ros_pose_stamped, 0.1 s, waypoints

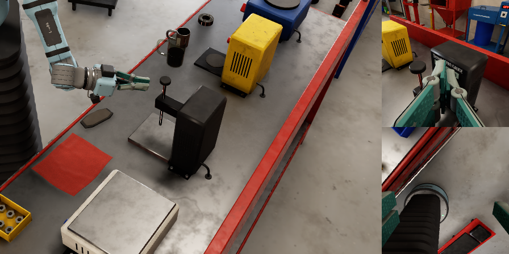R 552 -212 226, 0 0 -100, 0 -100 0, 120. L 386 494 324, 0 96 -27, 100 0 0, 0. Camera 1367 249 1259, -63 27 -73, 26 96 13
right_pose: {position: {x: 0.5519, y: -0.2125, z: 0.2262}, orientation: {x: -1.000, y: 0.000, z: 0.000, w: 0.001}}
right_gripper: {position: 0.1199}
left_pose: {position: {x: 0.3863, y: 0.4936, z: 0.3239}, orientation: {x: -0.561, y: -0.564, z: -0.428, w: 0.428}}
left_gripper: {position: 0.0000}

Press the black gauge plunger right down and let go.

right_pose: {position: {x: 0.5519, y: -0.2121, z: 0.2265}, orientation: {x: -1.000, y: 0.000, z: 0.000, w: 0.000}}
left_pose: {position: {x: 0.3643, y: 0.5228, z: 0.3237}, orientation: {x: -0.567, y: -0.563, z: -0.426, w: 0.426}}
left_gripper: {position: 0.0003}
